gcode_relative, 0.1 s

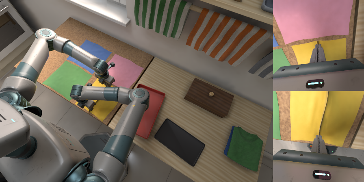R 304 173 774, 0 0 -100, 13 -99 0, 2. L 501 194 774, 0 1 -100, 12 -99 0, 2. Base. Camera 235 -297 1779, 33 28 -90, 63 -78 -1

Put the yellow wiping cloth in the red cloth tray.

T1 G91 G1 X0.2 Y0.1 Z6.5 A0.0 B0.0 C0.0 S0.1
T2 G91 G1 X0.4 Y-0.2 Z6.0 A0.0 B0.0 C0.0 S0.0
